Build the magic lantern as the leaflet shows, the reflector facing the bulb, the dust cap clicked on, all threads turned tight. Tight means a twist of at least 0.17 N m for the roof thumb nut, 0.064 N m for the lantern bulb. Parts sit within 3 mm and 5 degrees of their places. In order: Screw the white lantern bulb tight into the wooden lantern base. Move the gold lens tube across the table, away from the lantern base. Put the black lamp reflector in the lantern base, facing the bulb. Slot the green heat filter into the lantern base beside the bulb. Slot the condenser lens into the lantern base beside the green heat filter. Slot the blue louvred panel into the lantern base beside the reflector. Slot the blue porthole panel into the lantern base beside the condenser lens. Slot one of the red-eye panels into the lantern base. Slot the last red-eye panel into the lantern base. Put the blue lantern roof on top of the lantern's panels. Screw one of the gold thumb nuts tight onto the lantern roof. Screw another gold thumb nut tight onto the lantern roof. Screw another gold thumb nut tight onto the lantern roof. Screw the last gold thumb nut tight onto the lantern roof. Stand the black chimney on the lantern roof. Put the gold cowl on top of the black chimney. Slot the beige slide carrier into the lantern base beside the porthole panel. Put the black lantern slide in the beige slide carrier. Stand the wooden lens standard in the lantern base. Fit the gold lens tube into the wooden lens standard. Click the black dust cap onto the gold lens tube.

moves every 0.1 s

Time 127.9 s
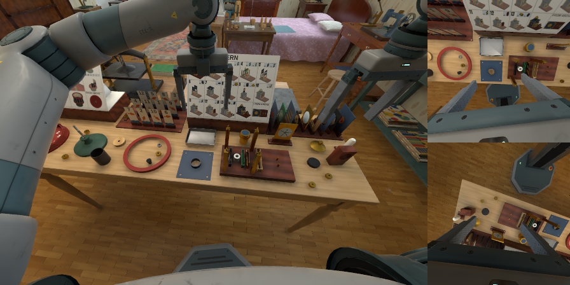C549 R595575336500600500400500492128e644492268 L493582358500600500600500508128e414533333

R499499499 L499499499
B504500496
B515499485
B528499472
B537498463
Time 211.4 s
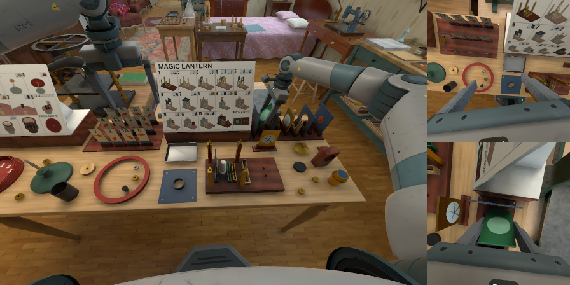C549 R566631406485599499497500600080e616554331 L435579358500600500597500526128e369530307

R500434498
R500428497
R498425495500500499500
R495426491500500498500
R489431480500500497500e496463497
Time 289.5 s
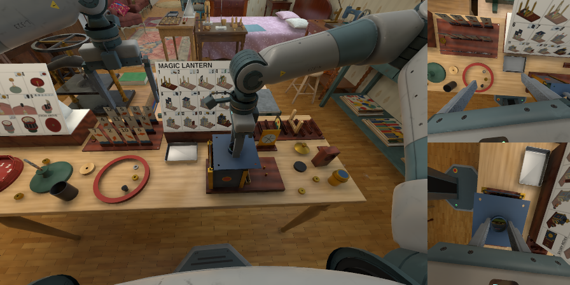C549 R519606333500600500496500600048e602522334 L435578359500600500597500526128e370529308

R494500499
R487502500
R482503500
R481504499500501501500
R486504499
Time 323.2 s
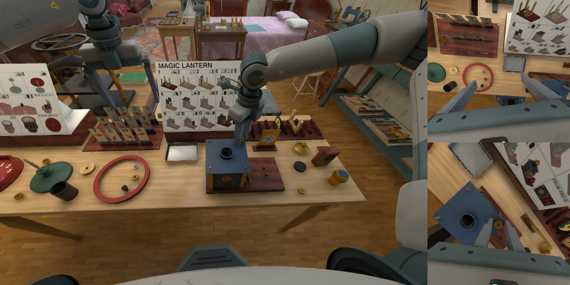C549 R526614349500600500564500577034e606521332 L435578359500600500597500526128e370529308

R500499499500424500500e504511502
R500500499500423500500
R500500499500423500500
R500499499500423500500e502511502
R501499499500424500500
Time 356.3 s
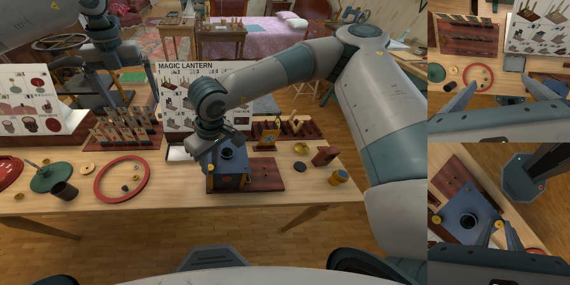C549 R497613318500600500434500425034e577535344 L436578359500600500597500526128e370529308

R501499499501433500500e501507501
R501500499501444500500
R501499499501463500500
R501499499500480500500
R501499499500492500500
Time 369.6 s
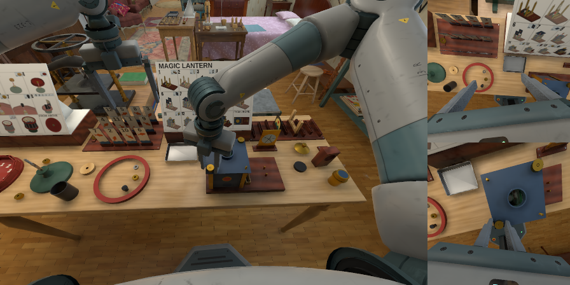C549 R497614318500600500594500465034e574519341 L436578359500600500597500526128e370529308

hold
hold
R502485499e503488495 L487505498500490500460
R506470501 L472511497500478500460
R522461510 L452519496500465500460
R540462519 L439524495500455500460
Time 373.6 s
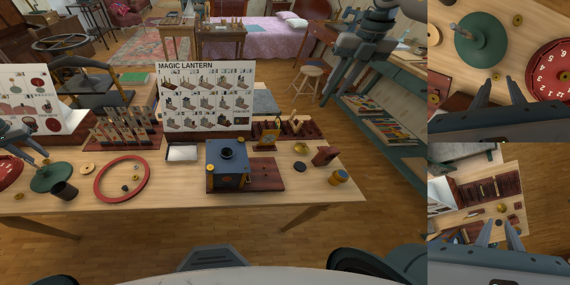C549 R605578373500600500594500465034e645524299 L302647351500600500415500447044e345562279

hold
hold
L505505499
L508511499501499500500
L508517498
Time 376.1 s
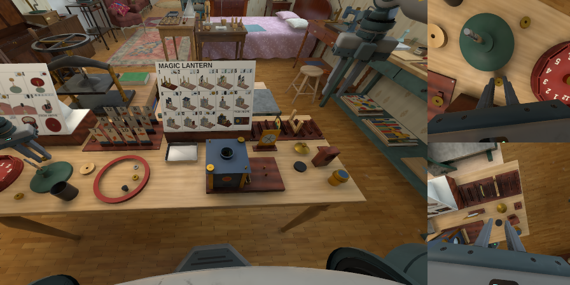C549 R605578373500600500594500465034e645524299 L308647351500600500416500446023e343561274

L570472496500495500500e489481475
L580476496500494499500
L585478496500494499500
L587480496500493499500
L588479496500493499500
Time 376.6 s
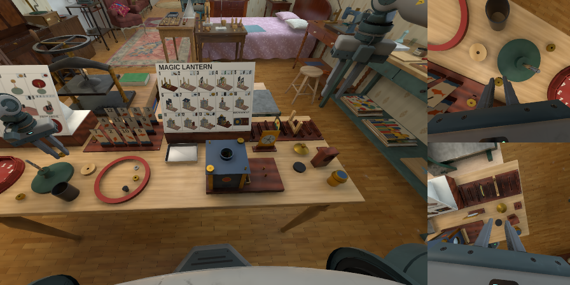C549 R605579373500600500594500465034e645525299 L338639350499600501420500440023e339556265

L588479496499493499500
L588479496499493499500e505493516
L588479496499493499500e507492523
L588479496500494499500e511492528
L588479496499494499490e514492533
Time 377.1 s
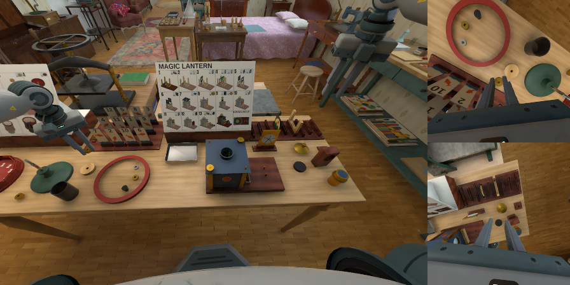C549 R605578373500600500594500465034e645525299 L372630349499600501426500433022e340552270

L588479496499494499490e517493538
L588479496499493499490e521492543
L588480496499493499500e525492547
L588479497500493499500e529489549
L587479497500494499500
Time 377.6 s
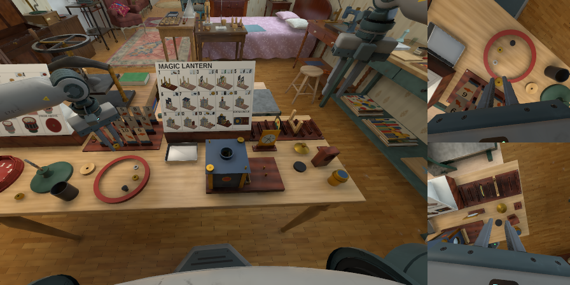C549 R605578373500600500594500465034e645524299 L406622348499600501433500426022e348549286

L587479496500494499500
L586479496500494499500
L586479496500493499500
L586480495500493499500
L586479496500493499500e560484553
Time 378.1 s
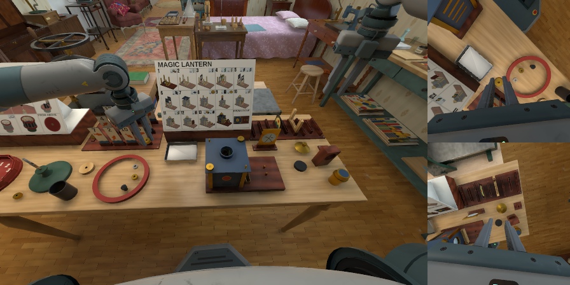C549 R605577373500600500594500465034e645524299 L440613347500600501439500420022e365543307

L587480496500494499500e565484551
L586480496500494500500e570483548
L586480496500494500500e572483543
L586479496500493499500
L585480496500493499500
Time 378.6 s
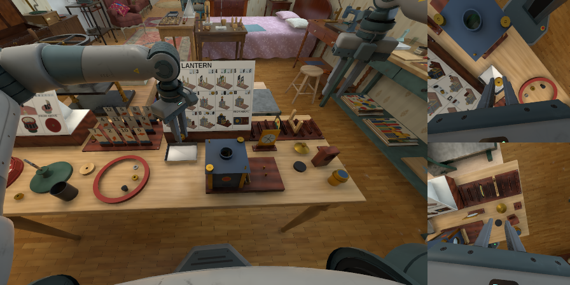C549 R605578373500600500594500465034e645524299 L474606347499600500447500415022e392537325

L582482495500494499500
L566495496500495499500
L547509497
L526514498
L511511498
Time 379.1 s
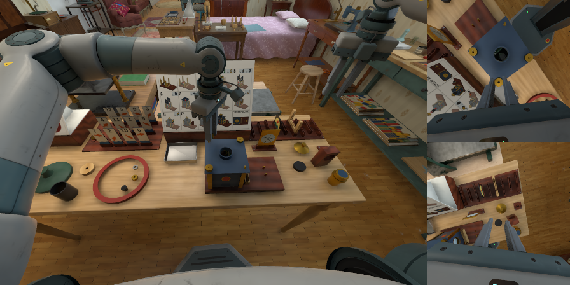C549 R604578373500600500594500465034e644524299 L498605346500600500452500412022e414535333

hold
hold
hold
hold
hold
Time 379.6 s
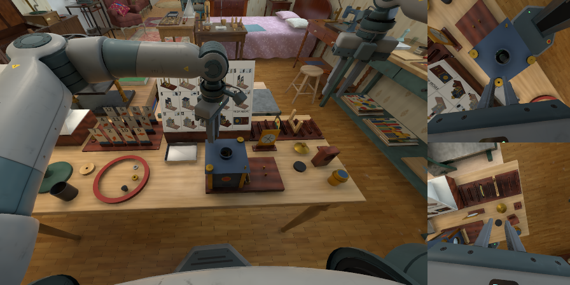C549 R604578373500600500594500465034e644524299 L500606346500600500452500412022e415536334

hold
L499499499
hold
L499499499
L498500499
L497500499
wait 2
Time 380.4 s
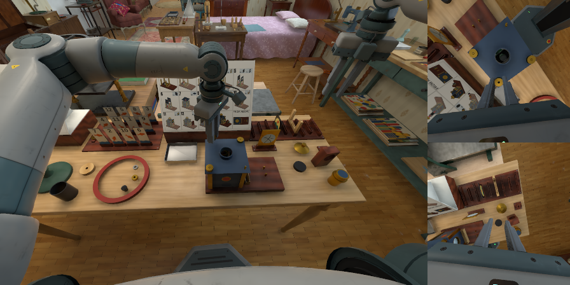C549 R604578373500600500594500465034e644524299 L499607346500600500452500412022e415536334

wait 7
L495500501
L490501503500499500500
L488503504
L489504504
L493505502
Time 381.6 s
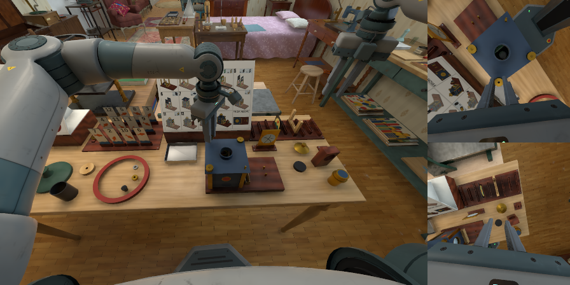C549 R604578373500600500594500465034e645524299 L496608347500600500453500412022e412537333

L496505501
L498507500
L499508499501500500500
L499507499
hold
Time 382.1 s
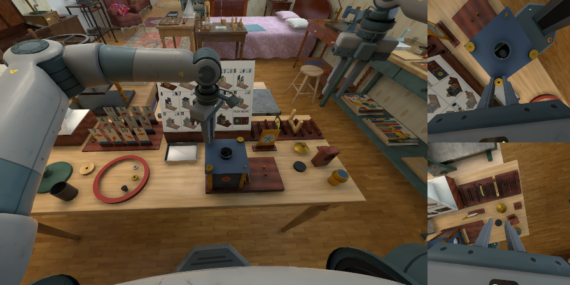C549 R604578373500600500594500465034e644524299 L495611348500600500453500412022e412539333

hold
hold
hold
L499502499
L499504499500502500500
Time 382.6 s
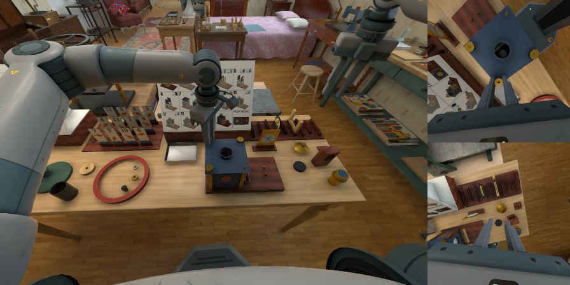C549 R604578373500600500594500465034e644524299 L495611348500600501453501412022e412539333

L499504499500513500500
L499502499500528500500
L499500499500546500500
L498499499500560501500
L498499499500569501500
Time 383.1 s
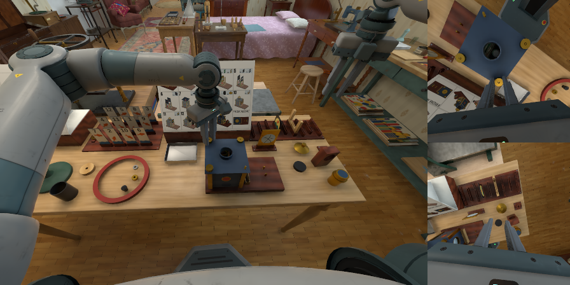C549 R604578373500600500594500465034e644524299 L495613347500600500428500431022e411541333

L498499499500573501500e502505501
L498499499500574500500
L498499499500575500500
L498499499500575500500
L499499499500575501500
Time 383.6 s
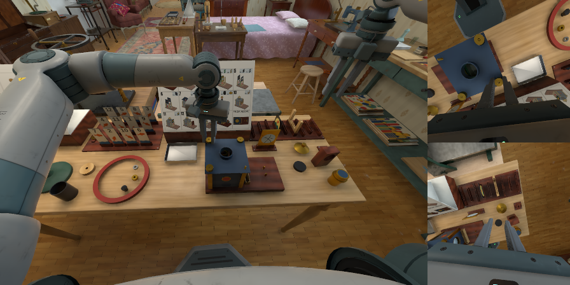C549 R604578373500600500594500465034e644524299 L495613347500600500405500532022e411543334

L499499499500575501500e503503501
L499499499500575501500
L499499499500575501500
L499499499500574501500
L499499499500574501500
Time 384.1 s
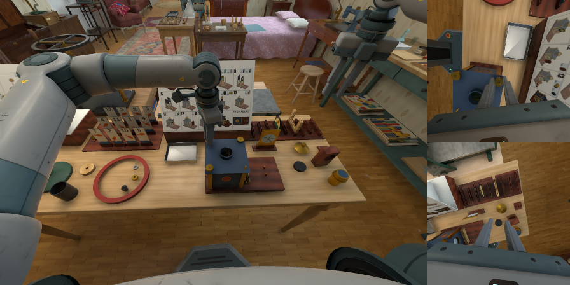C549 R604578373500600500594500465034e645524299 L495613348500600500468500595022e412545334

L499499499500575500500
L499499499500575500500
L499499499500575500500e500502500
L500499499500575501500
L500499499500575501500
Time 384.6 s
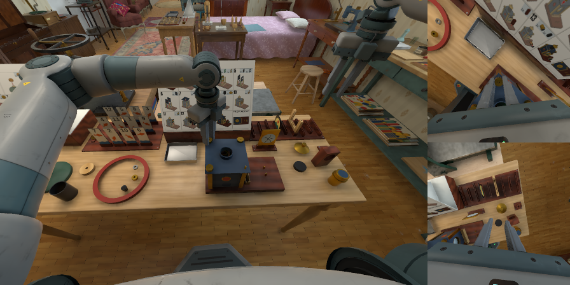C549 R604578373500600500594500465034e645524299 L495612348500600501571500570022e411546334

L500499499500575501500
L500499498500575501500
L499499498500575501500
L499499498500575501500
L499499498499575501500
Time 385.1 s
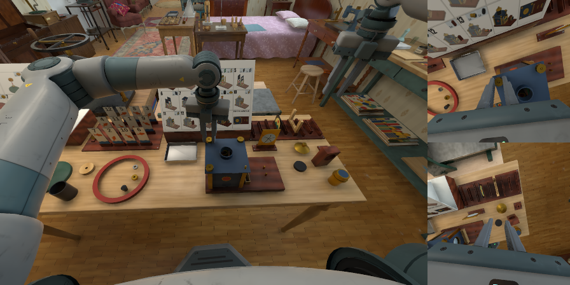C549 R604577373500600500594500465034e644524299 L496612348500600501597500476022e412547334

L499499498499573501500e502503501
L499499498500566501500
L499499498500555501500
L499499498500536501500
L499499498500520501500
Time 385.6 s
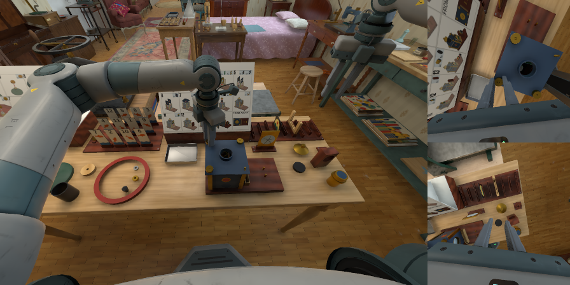C549 R604580372500600500594500465034e645525299 L496615348500600500547500412022e412550334

hold
hold
hold
hold
L499499498500500500512
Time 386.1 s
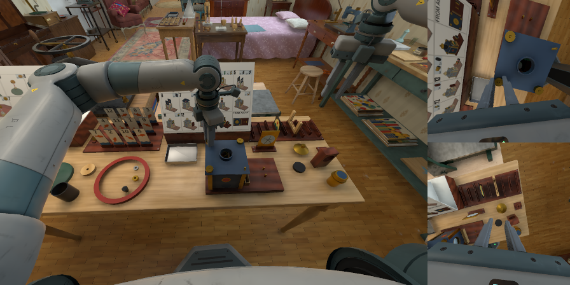C549 R604580372500600500594500465034e645525298 L496614348500600500540500408022e412550334

hold
hold
hold
L499499500500497500500
L498499500500486500500
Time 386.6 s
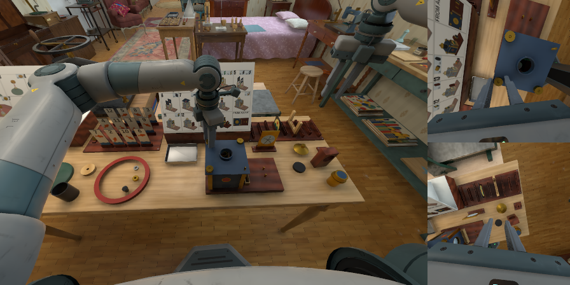C549 R604580373500600500594500465034e645525299 L496614348500600500541500409034e412550334

L498499499500471500500
L498499499500452500500
L499499498501438499500
L499499499501430499500
L499500499500426499500
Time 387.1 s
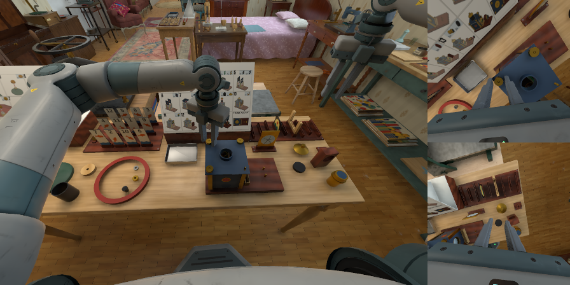C549 R604580373500600500594500465034e645525299 L495614348500600501591500458034e411550334

L499499499500424499500
L499500499500423499500
L499499499500423500500e502498501
Re498500503 L499499498500424499500
L499499498500424499500e500498500
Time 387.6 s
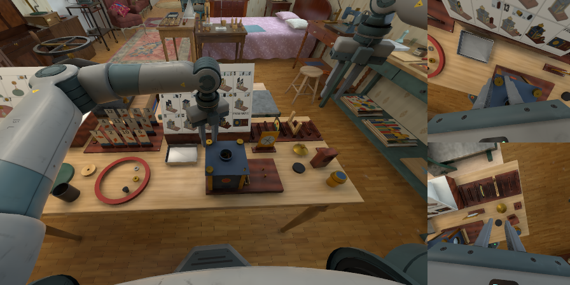C549 R604580373500600500594500465034e645525299 L495615348500600501582500557034e412551334

L499500498500424499500
L499498499500423499500
L499499499500423499500
L499499499500424499500
L499499499500424500500e501496500
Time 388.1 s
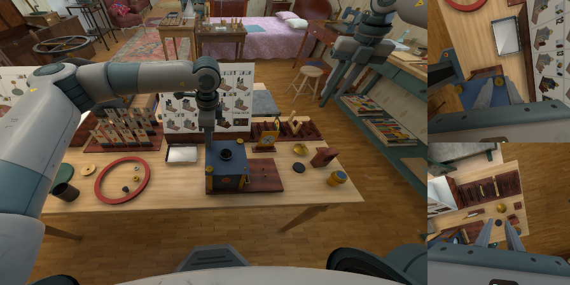C549 R604580373500600500594500465034e645525299 L495615348500600500503500600034e411550334

L499499499500424500500
L499499499500423500500
L500499499500423499500
L500499499501423499500
L499499499501424499500
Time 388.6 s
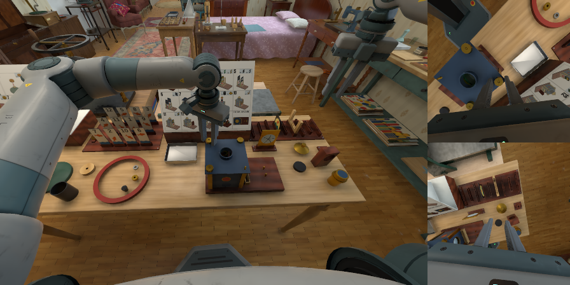C549 R604578373500600500594500465034e645524299 L495613348500600500410500544034e411547334

L499499499500424500500
L499499499500424499500
L499499499500423499500
L499499499500423500500
L499499499500425500500
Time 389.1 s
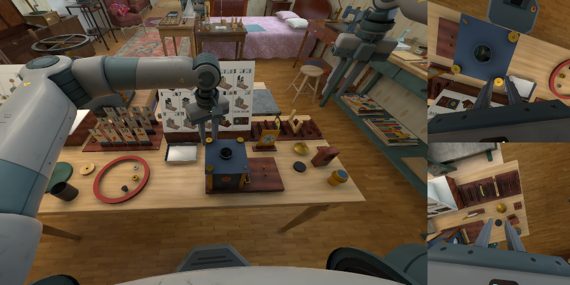C549 R604578373500600500594500465034e645524299 L495613348500600500417500445034e411546334

L499499499500433500500
L499499499500444500500
L499499498500463500500
hold
hold
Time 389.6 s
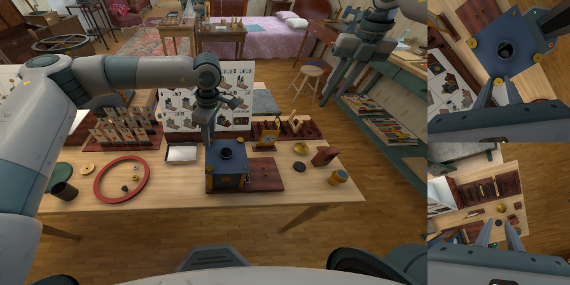C549 R604578373500600500594500465034e645524299 L495613348500600500463500407034e412546334

L499499499500497500466
hold
L499499499500500500500
hold
L499499499500503500500
L499499499500514500500
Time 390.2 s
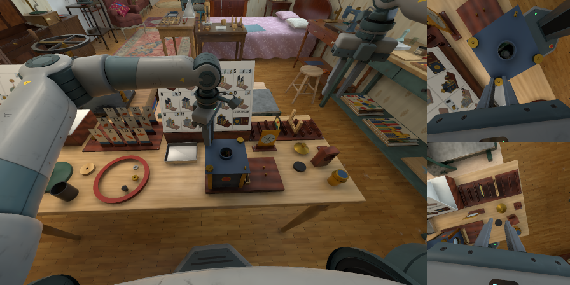C549 R604578373500600500594500465034e645524299 L495613348500600500464500407022e412546334

L499499499500529500500
L499499499500547500500
L499499499500561500500e499500500
L499499499500570500500
L499499498500574500500
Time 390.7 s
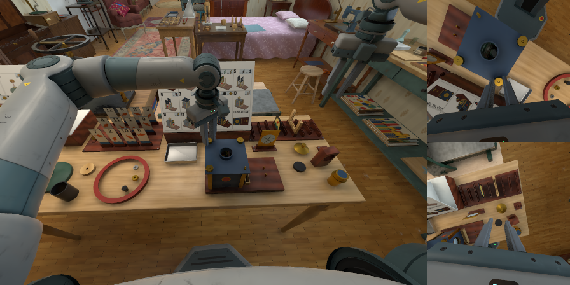C549 R604579373500600500594500465034e645525299 L495614348500600500417500444022e411546334

L499499498500576500500
L499499498500577501500
L499499498500577501500
L499499498500577501500
L499499498500576501500
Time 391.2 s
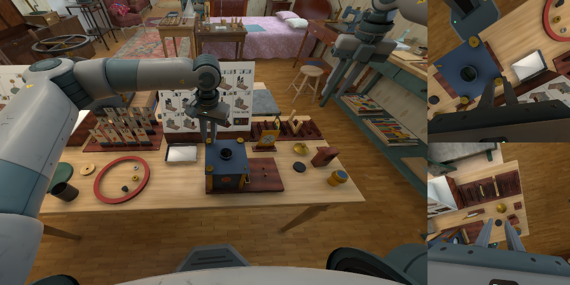C549 R604579373500600500594500465034e645525299 L495614348500600500410500543022e411548334

L499499498500576501500
L499499499500576501500
L499499499500577501500e500499500
L499499499500577501500
L499499499500577501500
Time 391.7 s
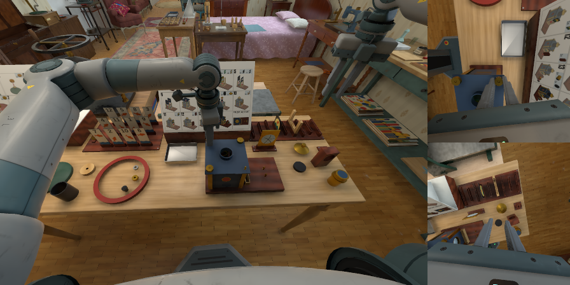C549 R604578373500600500594500465034e645525299 L495613348500600500492500600022e412548334

L499499499500576501500
L499499499500576500500
L499499499500576500500
L499499499500577500500
L499499499500577501500e501500501
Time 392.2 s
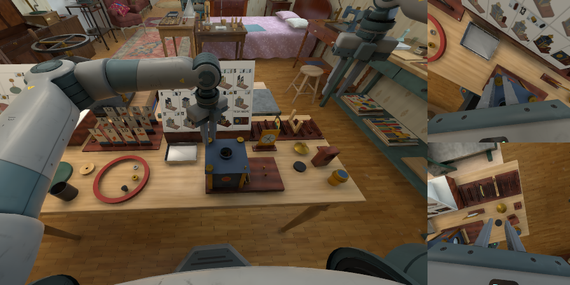C549 R604578373500600500594500465034e645524299 L495613348500600500582500558022e411549334

L499499499500577501500
L499499499500576501500
L499499499500576501500
L499499499500577501500
L499499499501575501500
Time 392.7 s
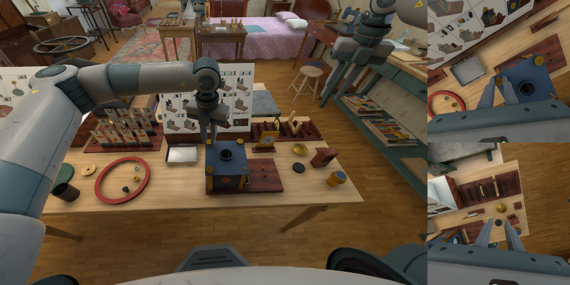C549 R604581373500600500594500465034e645525299 L495616348500600500591500459022e411551334

L499499499501568501500
L499499499501556501500
L499499499501537500500
L499499499500520500500
hold
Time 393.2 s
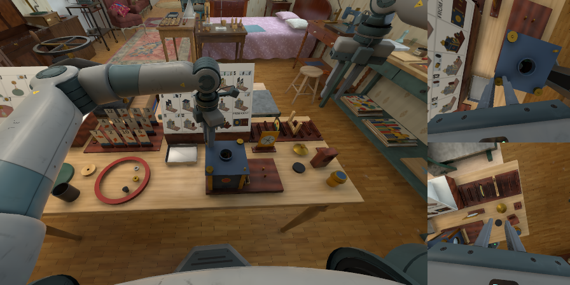C549 R604581373500600500594500465034e645525299 L495616348500600500545500410022e411552334

hold
hold
hold
L499499499500500500512
hold
